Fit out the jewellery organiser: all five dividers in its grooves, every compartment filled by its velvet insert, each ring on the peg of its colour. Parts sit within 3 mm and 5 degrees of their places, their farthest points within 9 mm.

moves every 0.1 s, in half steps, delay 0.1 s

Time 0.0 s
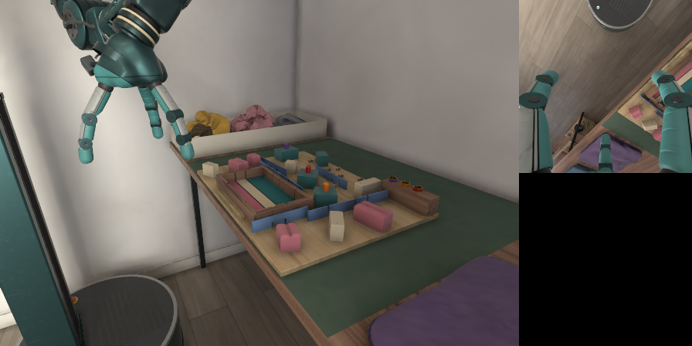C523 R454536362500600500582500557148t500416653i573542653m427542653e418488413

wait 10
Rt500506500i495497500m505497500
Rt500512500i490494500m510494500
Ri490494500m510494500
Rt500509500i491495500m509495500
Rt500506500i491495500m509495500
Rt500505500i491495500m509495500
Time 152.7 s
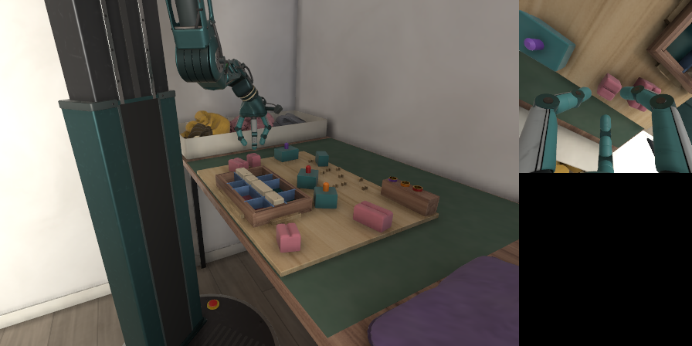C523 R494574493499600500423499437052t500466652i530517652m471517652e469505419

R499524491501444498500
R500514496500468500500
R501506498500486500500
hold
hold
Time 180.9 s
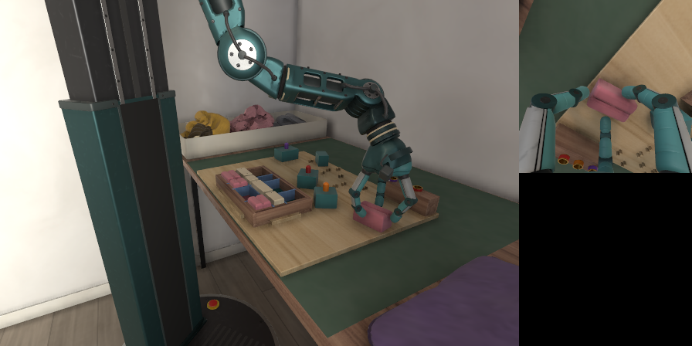C523 R565583391500600500439500579058t500463652i532518652m467519652e492503402

Rt500504500i496498500m504498500
Rm508495500
Rt500504500m504498500
Rt500504500i496498500m504498500
Rt500504500i501500500m499500500
Rt500501500i498499500m503498500
Rt500504498i493496497m508495497
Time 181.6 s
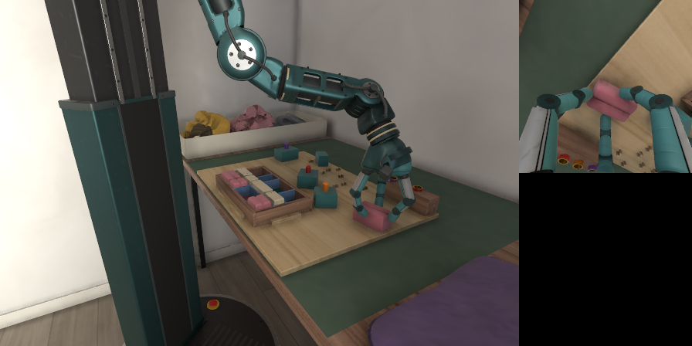C523 R565583391500600500439500579048t500469652i529517652m472516652e492503401

R500502500t500508497i487492495m514492495
R498496499t500509497i486492495m514492494
R496486500
R480468507500502500500
R456442516500504500500
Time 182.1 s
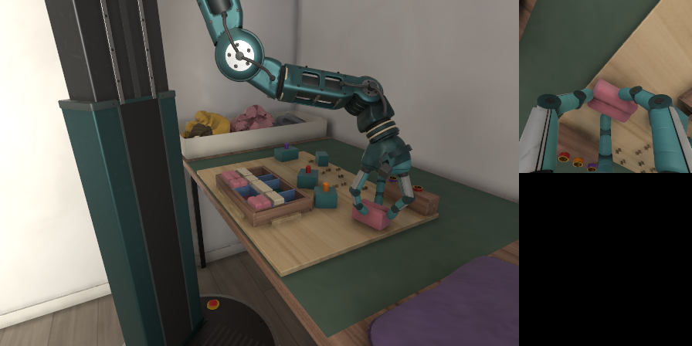C523 R564582391500600500439500579044t500470651i527516652m474515652e491504401

R425430525500506500500
R396436535500506500500
R379456540502508501500
R374478540502510501500
R374494540501510503500
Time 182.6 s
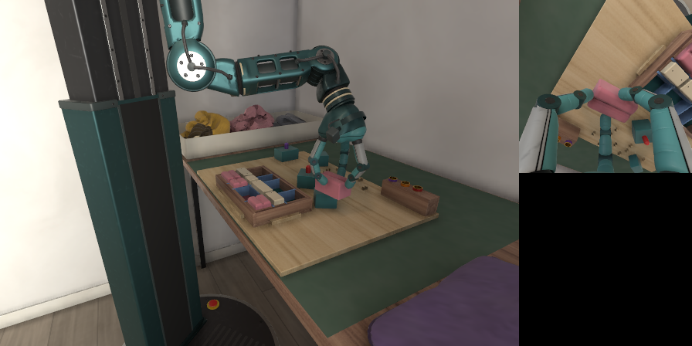C523 R540567399501600500444500583044t500470651i527516652m474515652e468508401

R374500540499510502500
R374502542499510502500
R374502542501510503500
R384506538502510501500
R400514532502508501500
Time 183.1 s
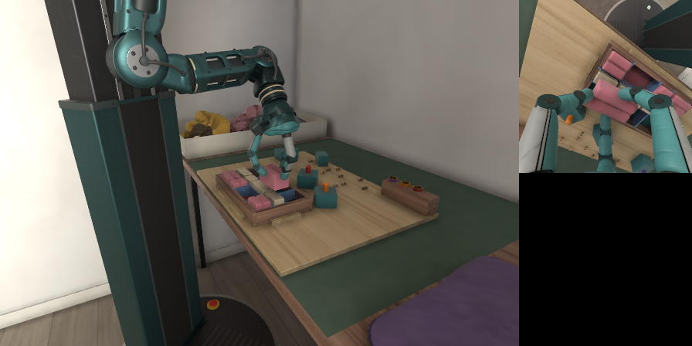C523 R507566410500600500452501588044t500470651i527516652m474515652e447505387

R425520523501506503500
R458520513
R482516507
R494508504
hold
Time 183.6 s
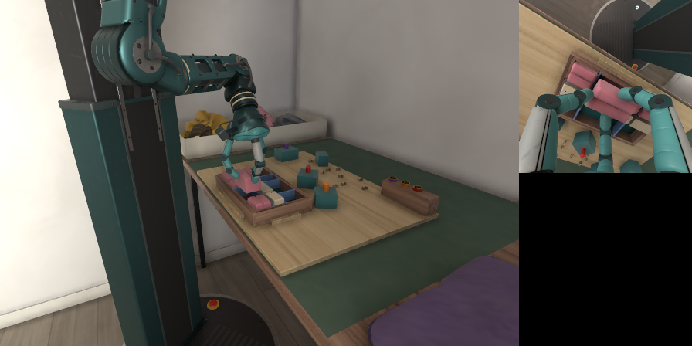C523 R493570414500600500455500589044t500470651i527516652m474515652e449503376

hold
Ri487494496
R500500500i487494496
Ri487494495
Ri487494495
Ri487494495
R500502500i487494495
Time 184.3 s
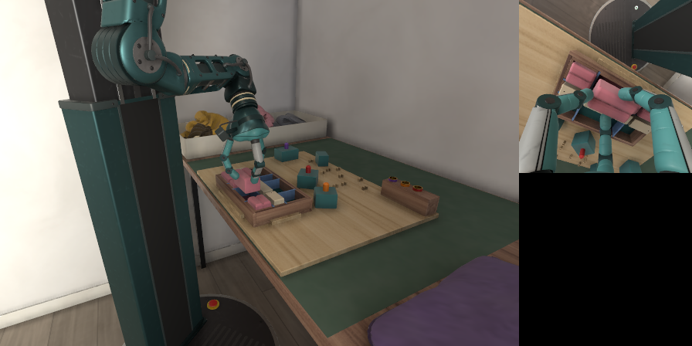C523 R493571414500600500455500589044t500470651i527516652m474515652e449503376

R501504498500502500500i487494495
R503510499i487494495
R502520501i487494496
R500526500i487494496
R500526500i487494496
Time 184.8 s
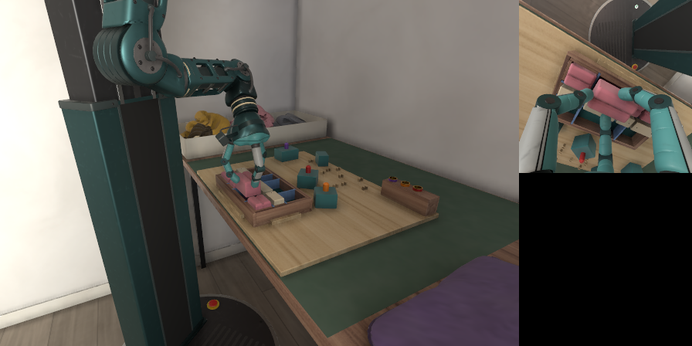C523 R493574414500600500456500590044t500470651i527516652m474515652e449503377

R500522500i486494495m513493495
R500514500i486494495m513493495
R500506500i486495495m513493495
R500502500i486495495m513493495
Ri486495495m513493495
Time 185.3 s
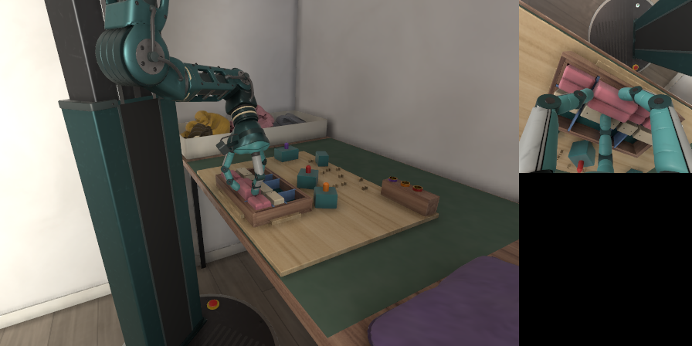C523 R493578414500600500456500590044t500470651i527516652m474515652e450503377

Ri486495495m513493495
Ri486495495m513493495
R500500500t500504499i493497498m507496498
R500502500t500501500i500500501m501500500
Rt500499500i501500500m499500500
Rt500498500i501501500m498501500
Rt500497500i501501499m498501500
Rm498501500
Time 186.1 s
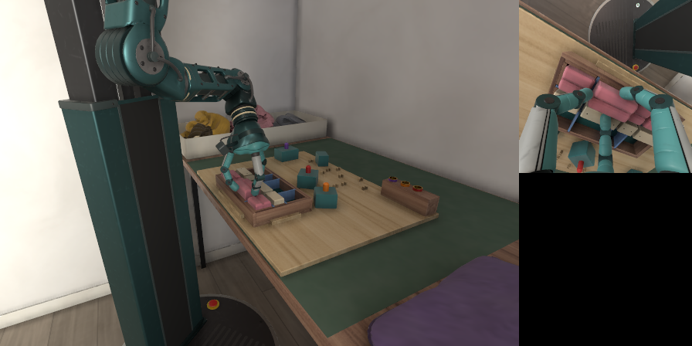C523 R493578414500600500456500590047t500469652i529517653m473515652e450503377

Rm497502500
Rt500498500
Rt500498500
Rt500498500m497501501
R500498500503502497500
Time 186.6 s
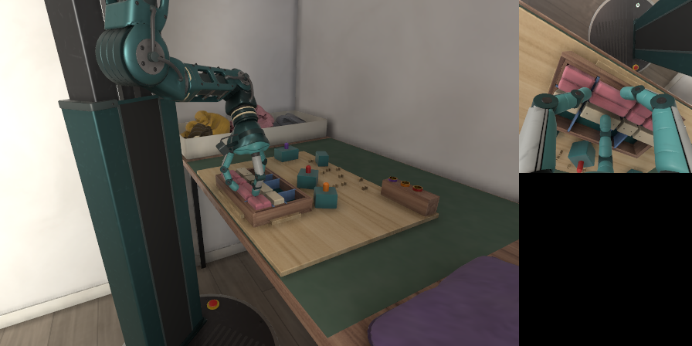C523 R493578414500600500456500590051t500467651i530517652m471517651e450503377

R500490500506506490500
R499468497511518483500
R497442497516538477500i501500500
R494432498525558471500t500499501
R494442498537574470500
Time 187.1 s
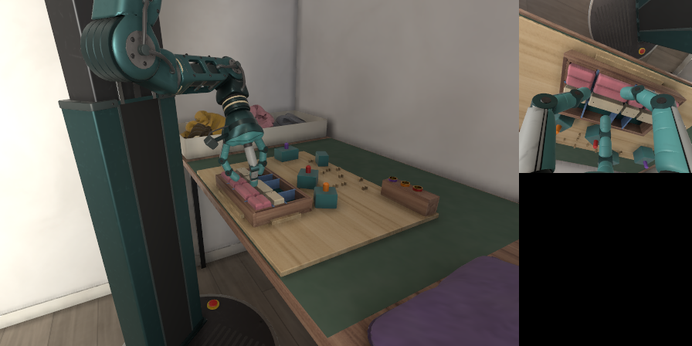C523 R493570414515598509474495597053t500466651i530517652m470518652e448501371

R498462499539584480500
R500482500533588499500
R506494507534588512500
R515500521538584514500
R532502542539582514500
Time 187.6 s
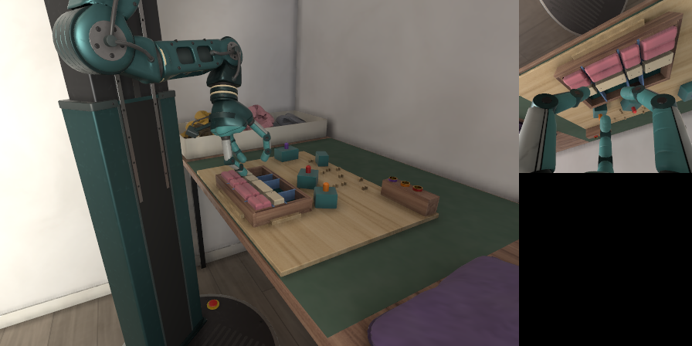C523 R494562415534592518548466581054t500465652i530518652m469518652e439498369

R553502566544582519500
R570500586545580521500
R580500599541580526500
R582500604533580531500
R583498607522582540500
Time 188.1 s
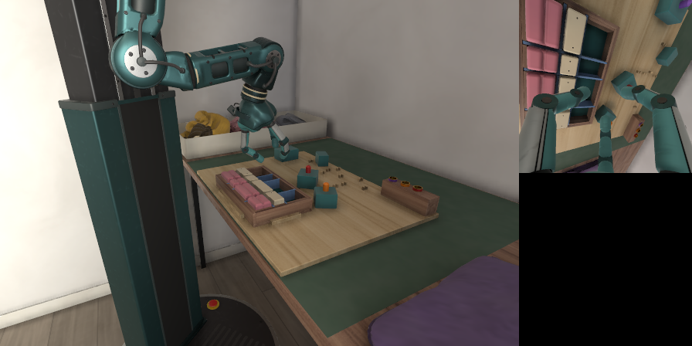C523 R510563436534590526592462510054t500465652i530518652m469518652e446505390

R582498608514584543500
R582498608508586542500
R582500610505586539500
R582500610503588534500
R581500608502590527500
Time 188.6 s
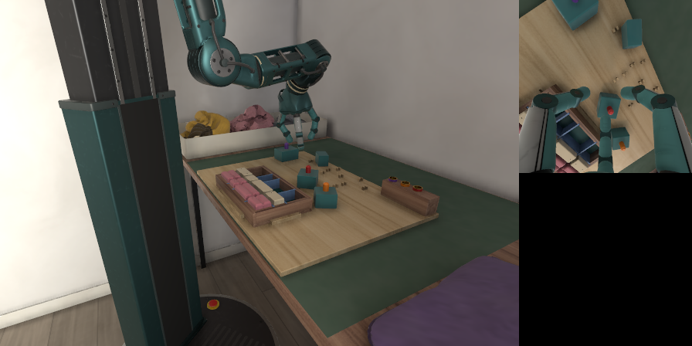C523 R532563464516598515576497436054t500465652i530518652m469518652e478506408

R578500609499590523500
R572500602496584520500
R564500590494574515500
R548500566494554510500
R527500539492530508500
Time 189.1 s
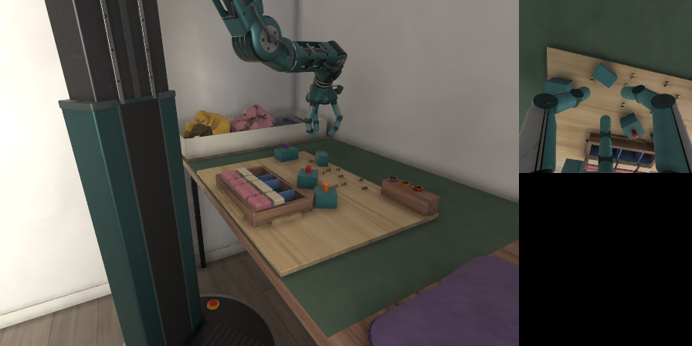C523 R552562489502600503511503401054t500465652i530518652m469518652e500496427

R510502517494514504500
hold
hold
hold
R499500502
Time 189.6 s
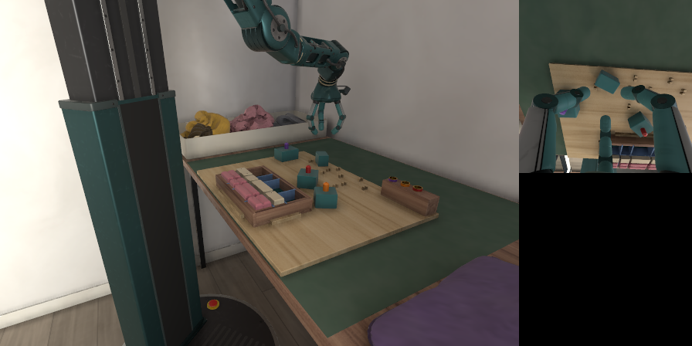C523 R554563492500600500501500400054t500465652i530518652m469518652e505490433

hold
hold
hold
hold
R499504502
R499518502e502516501
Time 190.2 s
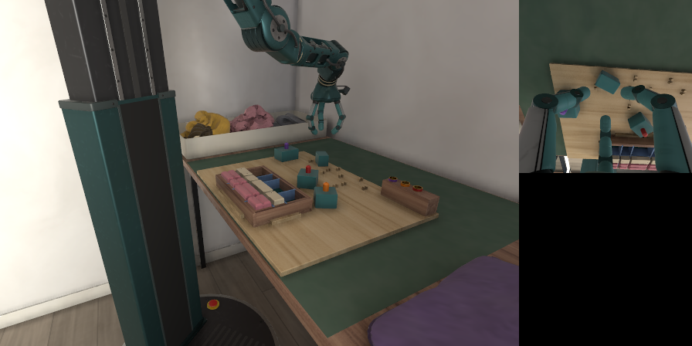C523 R554563493500600500501500400054t500465652i530518652m469518652e505490434

R500534500e500534500
R500546500e500542500
R502550501e504540502
R500548500e502542501
R501540498e499544497
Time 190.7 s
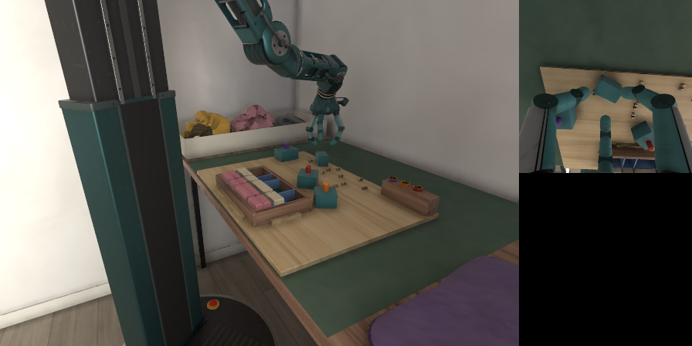C523 R554574493500600500501500400054t500465652i530518652m469518652e505498434

R500522500e497540497
hold
hold
hold
hold
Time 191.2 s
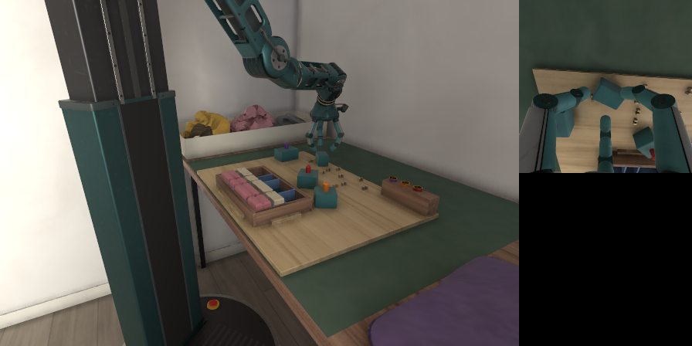C523 R554577493500600500501500400054t500465652i530518652m469518652e505505434

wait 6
R499500497
hold
hold
hold
R501504498t500501500i499500500m501499500
R501510498500498500500t500505499i494497499m506497499
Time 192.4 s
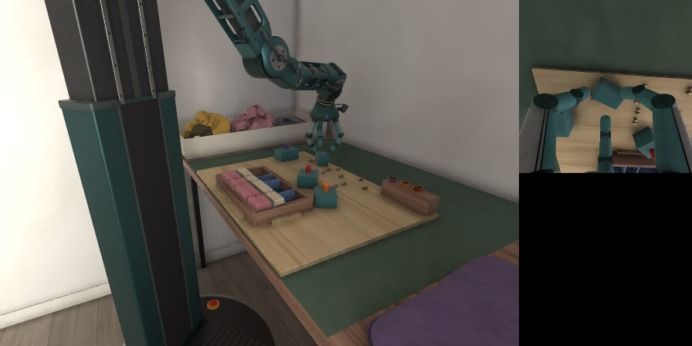C523 R554577493500600500501500400054t500465652i530518652m469518652e505505433

R501520498t500501500i499500500m501499500
R501528498t500505499i494497499m506497499
R501524498t500499501i502501501m498501501
R500514500
R500506500
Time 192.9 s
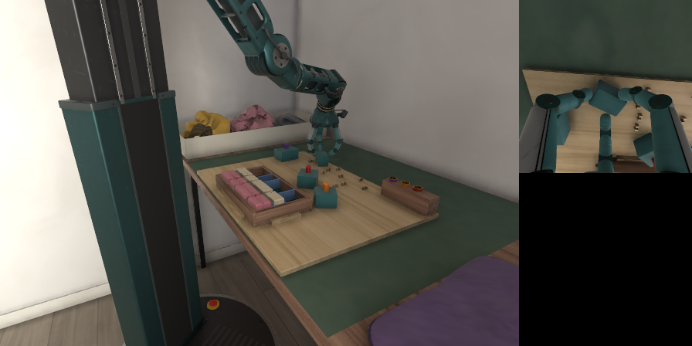C523 R554583492500600500502500400045t500469652i527515651m474515652e506504434

hold
hold
R500500500t500504500i498499500m503498500
Rt500506500i496498500m505497500
hold
Rt500505500i496498500m505497500
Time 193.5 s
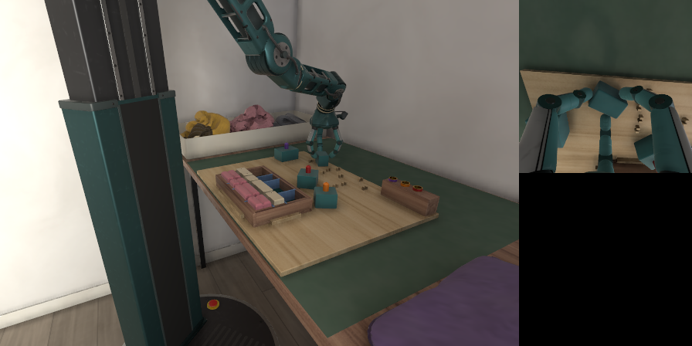C523 R554583492500600500502500400046t500470653i528516652m473516653e507503435

Ri496498500m504498500
Rt500501500i496497500m501500500
Rt500505498i495497498m506497498
Rt500509496i490494495m511494495
R500498500500498500500t500510496i489494495m513493494
R500490500500494500500t500508497i491495496m510494495
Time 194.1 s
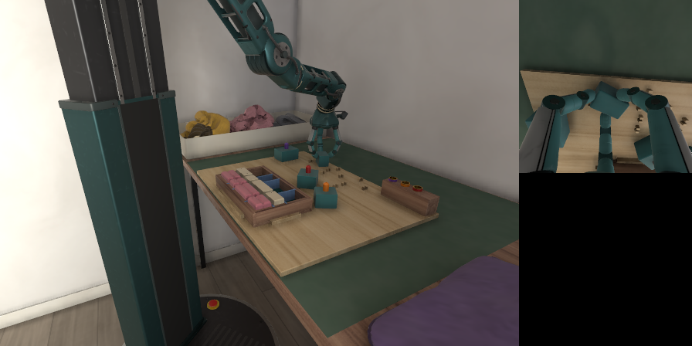C523 R554583492500600500502500400038t500474653i524514652m476514653e507503435

R500476500500486500500m510494496
R500454500503466497500
R498434499505444493500i490495496
R499440497506424492500t500508497i490494496m511493496
R499460497503410493500t500509497i488493496m513493495
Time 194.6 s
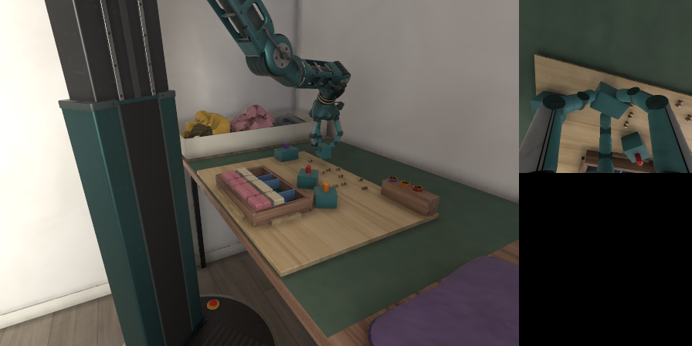C523 R554576492502600502520501402037t500474652i524514652m477513652e507504433

R500480500501406492500t500511496i487493495m514492494
R500494500500406489500
R500500500499406487500t500510496
R497498501500406485500
R497498501499406482500
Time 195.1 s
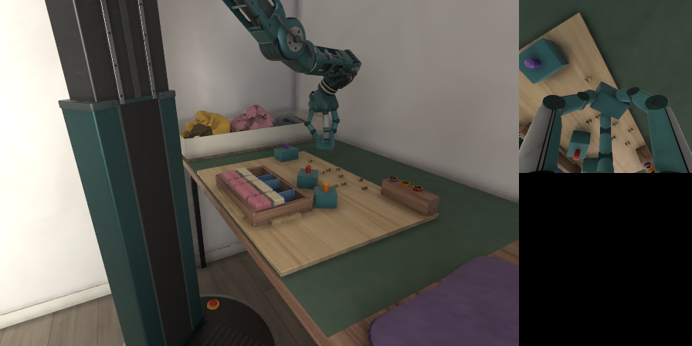C523 R554569492508599508590496456037t500475652i524514652m477513652e515494440

R498498499500406478500
R498498499499408478500
R498500499494408478500
R500500500489408480500
R499500502485408483500
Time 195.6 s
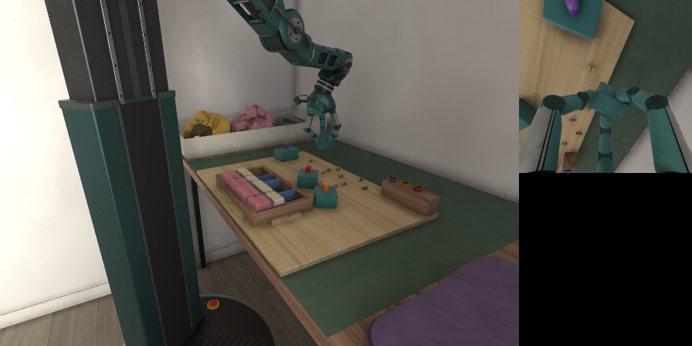C523 R554569492516597517589478539037t500475652i524514652m477513652e514490446

R499500502484408482500
R500500500484408482500
R498500499482408486500
R498498499479408489500
R492500492476408494500
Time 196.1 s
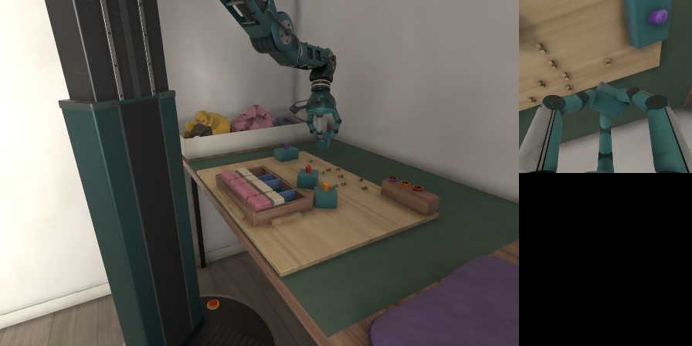C523 R554569492516597518533478592037t500475652i524514652m477513652e508491450

R485500485477408499500
R471500471481420499500
R458500454487432499500
R449500446490438498500
R439500433490432498500
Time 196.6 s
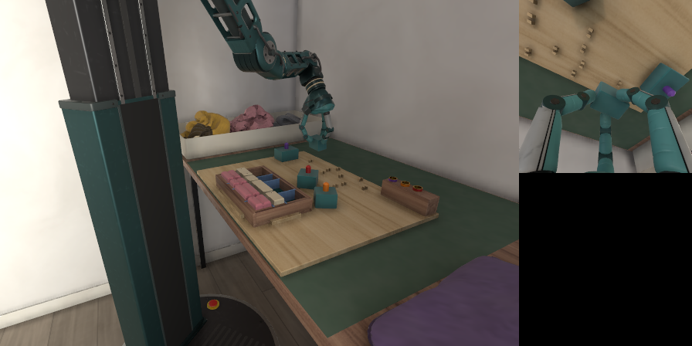C523 R548569486508599509450496587037t500475652i524514652m477513652e496504443

R427500421489424500500i486493494m514492494
R415500412490416502500
R410500406490410502500
R407500400492406503500
R407500400491406505500
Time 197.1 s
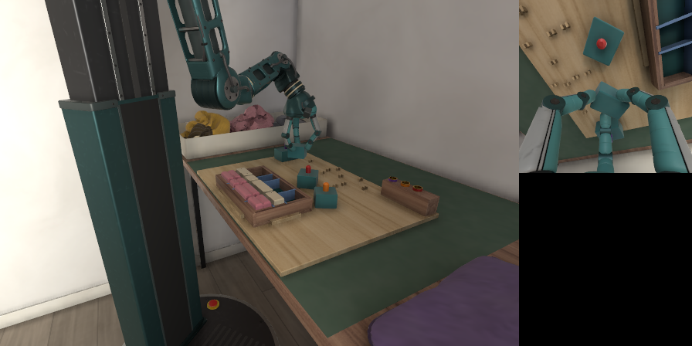C523 R528569465503600504405502532036t500475652i524514652m477513652e474521414

R415502408494412504500
R425508421497424503500
R446510443499444502500i486494494
R470510468500468500500i486494494
R488506486500486500500i486494495
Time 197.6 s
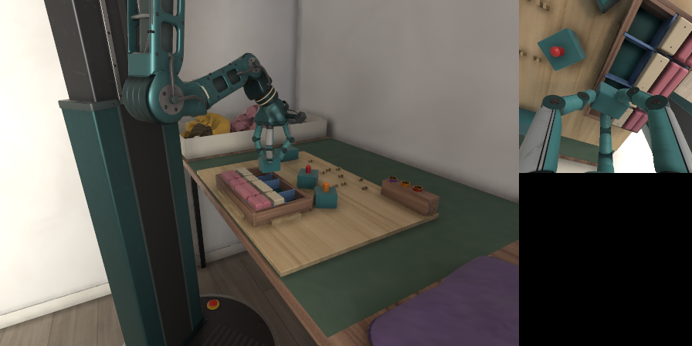C523 R507570443500600500408500461036t500475652i524514652m477513652e453520383

Ri486494495
Ri486494495
Ri486494494
Ri486494494
Ri486494494
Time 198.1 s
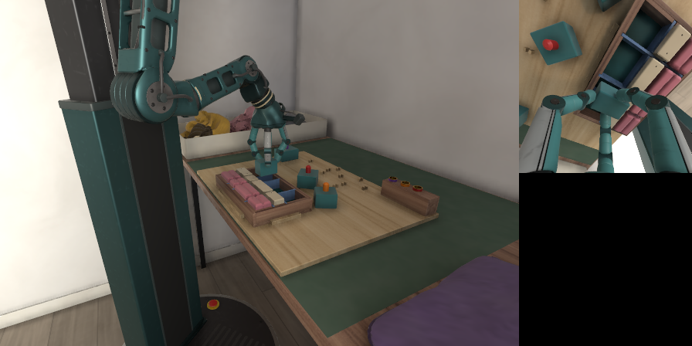C523 R506571441500600500411500455036t500475652i524514652m477513652e450519381

Ri486494495
Ri486494495
Ri486494495
Ri486494494
R501502503i486494494
Ri486494494
R503502503500502500500i486494495
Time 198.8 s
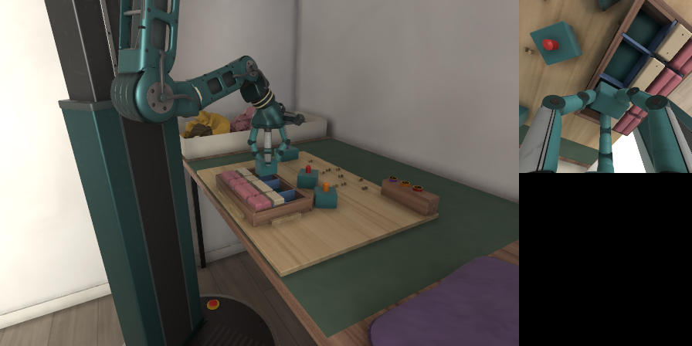C523 R506571441500600500411500455036t500475652i524514652m477513652e451519381

R501504503i486494495
R499506502i486494495
R500512500i486494494
R501520498i486494494
R501524498i486494494
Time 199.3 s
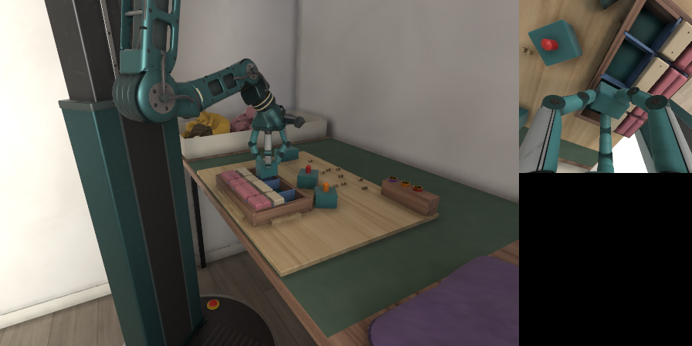C523 R506573442500600500410500456036t500475652i524514652m477513652e451519381

R500526500i486494494
R500526500i486494495m515492494
R500524500i486494495m515492494
R500520500i486494495m515492494
R500514500i486494494m514492493
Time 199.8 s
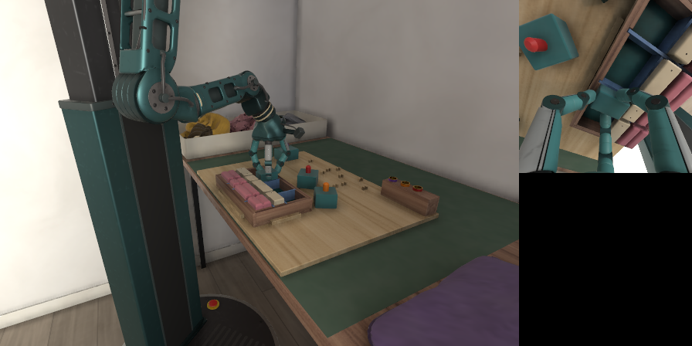C523 R506580441500600500410500456036t500475652i524514652m477513652e451519381

R500506500i486494494
R500502500i486494494
Ri486494494m514493494
Ri486494494m514493494
Rt500509497i486495495m514493495
Rt500504499i493497498m507497498
R500502500t500499500i500500501m500500501
R500504500i501500500m499500500
Rt500498500i501501500m499501500
